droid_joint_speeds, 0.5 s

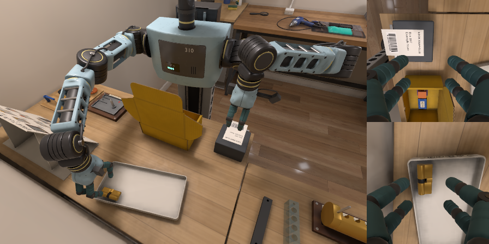R joints 97 5 -113 38 -68 83 25, 619 -107 93, -1 0 -100, -100 -8 1, 47, tips 19 -32 130, 19 31 131, -19 31 131, -19 -31 131. L joints 136 79 -109 135 -65 103 51, 313 268 225, 0 0 -100, 99 -10 0, 51, tips 19 34 131, 19 -34 131, -19 -34 131, -19 34 131. Torso joints 681. Base. Camera 738 248 647, -62 -25 -74, -35 94 -3

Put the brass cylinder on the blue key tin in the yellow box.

[-0.15, -0.01, -0.03, 0.03, -0.05, -0.13, 0.01, 0.58, 0.000, 0.000, 0.000, 0.000, 0.000, 0.000, 0.000, 0.000, 0.000, 0.000, 0.000, 0.000, 0.00, 0.00, 0.00, 0.00, 0.00, 0.00, 0.00, 0.53, 0.000, 0.000, 0.000, 0.000, 0.000, 0.000, 0.000, 0.000, 0.000, 0.000, 0.000, 0.000, 0.000, 0.000, 0.000, 0.000]
